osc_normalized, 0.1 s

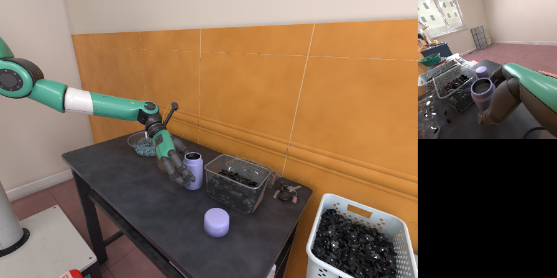R 576 476 61, 58 41 -71, 58 -82 0, 80, tips 21 8 154, 30 108 155, 6 108 155. Camera 980 58 428, -57 72 -40, 77 63 3

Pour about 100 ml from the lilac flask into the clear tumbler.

[0.000, 0.000, 0.000, 0.000, 0.000, 0.000, -0.22, 0.000, 0.012, 0.000, 0.000, -0.013, 0.000, 0.000, -0.012, 0.000]
